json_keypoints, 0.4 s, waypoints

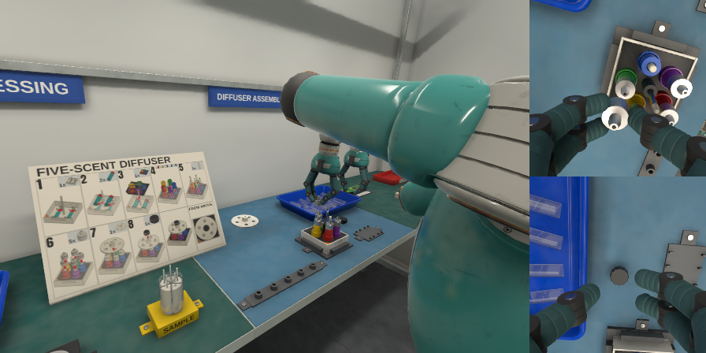R 504 -321 131, 0 1 -100, -99 -13 0, 29, tips 0 -24 146, 12 22 147, -12 22 147. L 481 -104 145, 7 3 -100, -98 -20 -8, 13, tips 0 16 145, 12 -14 146, -12 -14 146. Base. Camera 2 522 436, 74 -61 -28, -63 -78 5
{"right": {"points": [503.6, -321.7, 251.1, 528.1, -317.8, 131.2, 479.9, -324.1, 131.0], "thumb": [0.0, -23.5, 145.7], "index": [11.5, 22.1, 146.7], "middle": [-11.5, 22.4, 146.6]}, "left": {"points": [472.5, -106.7, 264.4, 465.3, -106.8, 143.5, 497.5, -100.3, 146.0], "thumb": [0.0, 15.7, 144.9], "index": [11.5, -14.3, 146.3], "middle": [-11.5, -14.4, 146.4]}, "base": [0.0, 0.0, 0.000]}

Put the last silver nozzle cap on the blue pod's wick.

{"right": {"points": [504.2, -321.3, 252.2, 529.1, -317.4, 132.3, 480.4, -323.8, 132.0], "thumb": [0.0, -23.6, 145.7], "index": [11.5, 22.1, 146.6]}, "left": {"points": [445.2, -142.8, 234.4, 444.1, -141.7, 114.0, 464.0, -139.4, 115.5], "thumb": [0.0, 3.0, 139.7], "index": [11.5, -6.6, 143.5], "middle": [-11.5, -5.2, 143.1]}, "base": [0.6, 0.1, 0.000]}
